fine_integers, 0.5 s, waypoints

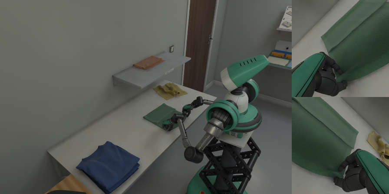R 441 -103 16, 1 -1 -100, 100 -1 1, 4, tips 15 36 125, 15 66 126, 6 43 74, -10 40 66, -22 39 59. L 458 156 16, 1 -1 -100, -99 14 -1, 6, tips 15 -34 125, 15 -66 125, 7 -43 74, -10 -40 66, -21 -39 60. Base. Camera -269 1285 1170, 55 -64 -53, -77 -64 -2
44115,-10276,1642,22223,21997,-43,390,1547,3567,12475,1500,6595,12566,641,4319,7381,-995,4026,6593,-2166,3889,5916,45841,15558,1644,20562,-23731,163,566,1546,-3385,12454,1517,-6591,12536,665,-4312,7377,-978,-3992,6583,-2144,-3942,5971,0,0,0

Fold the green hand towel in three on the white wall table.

44278,-10321,1139,22291,22055,-226,36,1474,4611,12433,1541,6481,12487,629,4403,7310,-992,4029,6557,-2106,3888,5884,46081,15585,1225,20526,-23691,22,0,1482,-4259,12472,1616,-5700,12560,657,-4306,7332,-982,-4082,6582,-2103,-3956,5887,16,-12,-1
